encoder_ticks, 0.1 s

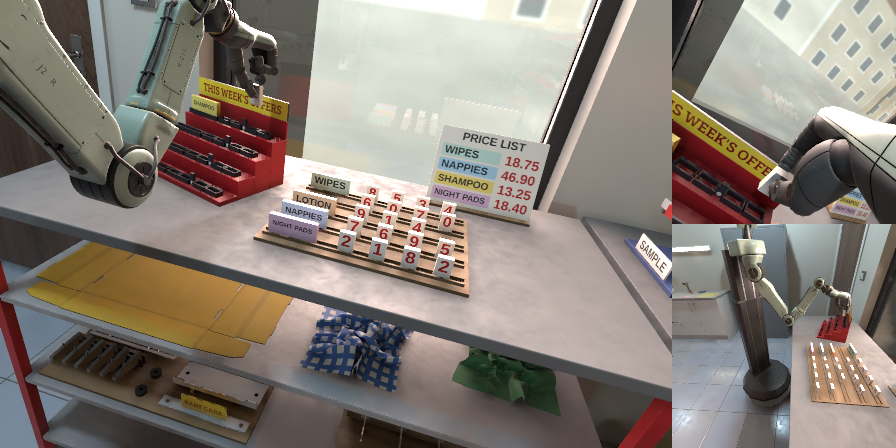R joints -39 27 121 -13 -93 9, 589 361 1089, 30 13 -94, 88 35 33, 1, tips 20 42 149, 22 69 150, 8 53 78, -13 51 70. Torso joints 624. Base. Camera 173 -541 1269, 55 70 -46, 82 -56 14
1610,2360,3422,1895,990,2150,1,20,42,149,22,69,150,8,53,78,-13,51,70,624,0,0,2048

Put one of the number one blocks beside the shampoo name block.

1535,2368,3374,1825,1015,2207,0,21,49,147,22,63,148,8,53,78,-13,51,70,624,0,0,2048
